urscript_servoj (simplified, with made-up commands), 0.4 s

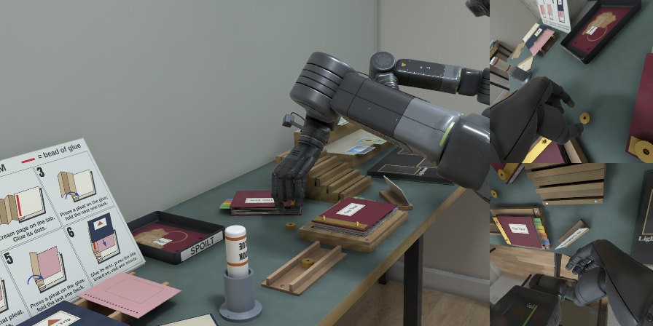R joints 101 62 -80 80 -44 111 -105, 417 -279 181, -69 71 -12, 17 0 -99, 26, tips 16 26 125, 21 67 126, 4 67 125, -12 68 121, -27 69 110. L joints 121 -1 -119 75 96 -99 143, 547 41 58, 0 0 -100, -26 -96 0, 19, tips 15 -23 125, 16 -70 126, 6 -44 74, -10 -40 66, -21 -39 60. Torso joints 176. Base. Camera -93 1082 495, 57 -78 -26, -82 -57 -6
right: servoj([1.7621, 1.0747, -1.4020, 1.4026, -0.7748, 1.9438, -1.8412])
right: rq_move(186)
right: set_thumb([0.016, 0.026, 0.125])
right: set_index([0.021, 0.067, 0.126])
right: set_middle([0.004, 0.067, 0.125])
right: set_ring([-0.012, 0.068, 0.121])
right: set_little([-0.027, 0.069, 0.110])
left: servoj([2.1034, -0.0182, -2.0761, 1.3167, 1.6820, -1.7192, 2.4930])
left: rq_move(205)
left: set_thumb([0.015, -0.023, 0.125])
left: set_index([0.016, -0.070, 0.126])
left: set_middle([0.006, -0.044, 0.074])
left: set_ring([-0.010, -0.040, 0.066])
left: set_little([-0.021, -0.039, 0.060])
set_torso([0.176])
set_base([0.000, 0.000, 0.0000])

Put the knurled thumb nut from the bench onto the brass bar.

right: servoj([1.7605, 1.0752, -1.4024, 1.4027, -0.7755, 1.9424, -1.8434])
right: set_index([0.021, 0.067, 0.125])
right: set_ring([-0.012, 0.067, 0.121])
right: set_little([-0.027, 0.070, 0.110])
left: servoj([2.0123, -0.0198, -2.0262, 1.2636, 1.6323, -1.7780, 2.5640])
left: rq_move(204)
left: set_thumb([0.016, -0.022, 0.124])
left: set_index([0.015, -0.071, 0.126])
left: set_little([-0.021, -0.038, 0.059])
set_torso([0.177])
set_base([0.000, 0.000, -0.0001])
